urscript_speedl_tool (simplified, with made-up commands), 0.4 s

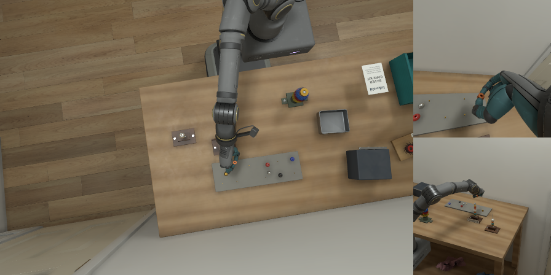R 94 869 7, 41 89 -20, -43 -1 -90, 3, tips 15 27 90, 15 49 91, 6 37 53. Base. Camera 1011, 0 99 11, 100 0 0

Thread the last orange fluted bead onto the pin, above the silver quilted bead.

speedl(in_tool([-0.181, -0.011, -0.150, -0.06, -0.01, 0.12]), a=5)
rq_move(255)
set_thumb([0.000, 0.000, 0.000])
set_index([0.000, 0.000, 0.000])
set_middle([0.000, 0.000, 0.000])
set_base([0.000, 0.000, 0.000])
